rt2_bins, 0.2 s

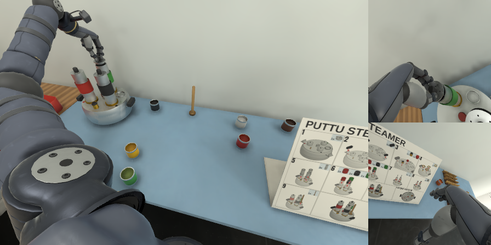R 451 -400 265, 0 0 -100, 100 0 0, 96, tips 15 -12 123, 21 106 124, 4 106 125, -13 107 122, -28 104 102. L 388 792 270, 0 0 -100, -86 -51 0, 10, tips 16 -34 125, 24 -59 126, 6 -58 125, -10 -43 56, -22 -41 51. Base. Head 40 45. Camera 112 53 540, 54 45 -71, 64 -77 0

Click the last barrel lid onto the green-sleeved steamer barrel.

0 128 128 128 128 128 128 0 128 128 128 128 128 128 128 128 128 128 128 128 128 128 128 128 128 128 128 128 128 255 128 128 128 128 128 128 128 128 128 128 128 128 128 128 128 128 128 128 128 128
